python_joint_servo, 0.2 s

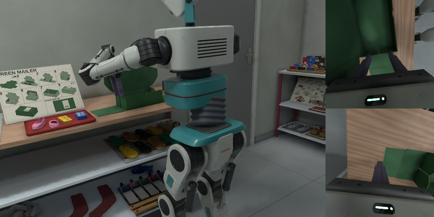R joints 88 49 -93 92 -94 83 -137, 512 -278 898, 5 0 -100, 1 100 0, 0. L joints 68 33 -57 86 76 -102 134, 521 166 938, 0 -16 -99, -100 3 0, 66. Torso joints 370. Base. Camera -816 770 1253, 80 -54 -28, -57 -82 -6
right.servo_j([1.527, 0.863, -1.630, 1.601, -1.637, 1.444, -2.387])
right.gripper.move(0.000)
left.servo_j([1.189, 0.568, -0.989, 1.493, 1.324, -1.786, 2.343])
left.gripper.move(0.066)
torso.move(0.370)
base.move(0.000, 0.000, 0.000)

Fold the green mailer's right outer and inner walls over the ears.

right.servo_j([1.527, 0.856, -1.630, 1.593, -1.636, 1.445, -2.388])
left.servo_j([1.167, 0.571, -1.006, 1.501, 1.302, -1.767, 2.343])
torso.move(0.369)
